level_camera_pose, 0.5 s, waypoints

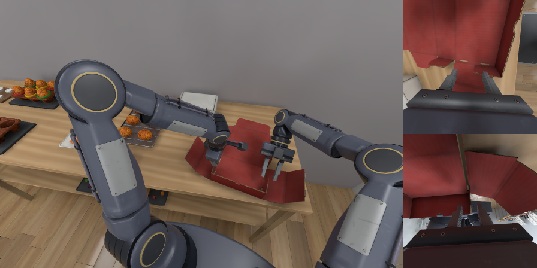R 260 588 306, -28 68 -68, 93 0 -38, 34. L 65 572 384, 9 97 22, -37 24 -90, 60. Base. Camera 1527, 0 75 66, 100 0 0
R565647326472568432593500462034 L516643346509597522463524410060 B500500500

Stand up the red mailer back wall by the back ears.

R574642348479584450593500462034 L517644347510597522463524410060
